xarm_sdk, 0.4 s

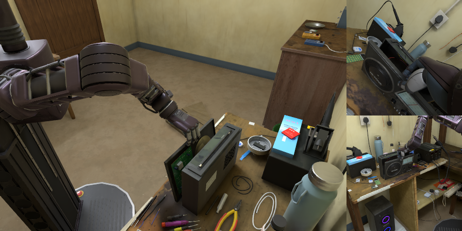R 535 -168 922, 17 -11 -98, 80 -57 20, 0, tips 13 31 104, 17 45 105, 4 42 103, -10 40 102, -24 42 92. Camera 407 -686 1422, 10 79 -60, 99 -16 -4
arm.set_servo_cartesian([535.5, -168.1, 921.8, 168.5, -0.3, 54.6])
arm.set_gripper_position(3)
arm.move_thumb(12.9, 30.6, 103.7)
arm.move_index(16.9, 45.3, 105.3)
arm.move_middle(3.5, 41.7, 103.3)
arm.move_ring(-9.7, 39.7, 101.6)
arm.move_little(-23.7, 41.8, 91.6)

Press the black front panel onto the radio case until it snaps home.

arm.set_servo_cartesian([539.2, -167.9, 921.1, 166.4, -0.2, 57.0])
arm.set_gripper_position(0)
arm.move_thumb(12.8, 31.5, 103.2)
arm.move_index(16.9, 44.8, 104.8)
arm.move_ring(-9.6, 39.2, 101.4)
arm.move_little(-23.3, 41.0, 91.2)
